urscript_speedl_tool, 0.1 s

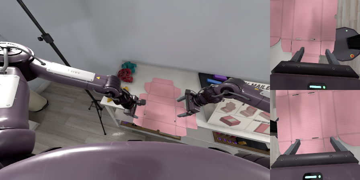R 296 560 254, -39 92 9, 25 0 97, 104. L 17 551 229, 40 92 5, -26 16 -95, 73. Base. Head 0 54. Camera 612, 0 81 58, 100 0 0

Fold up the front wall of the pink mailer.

speedl(in_tool([0.200, 0.078, 0.187, -0.05, 0.66, -0.07]), a=5) # right
rq_move(14) # right
speedl(in_tool([0.199, 0.136, 0.086, 0.35, 0.46, 0.17]), a=5) # left
rq_move(124) # left
set_base([0.000, 0.000, 0.00])
set_head([0.00, 0.00])
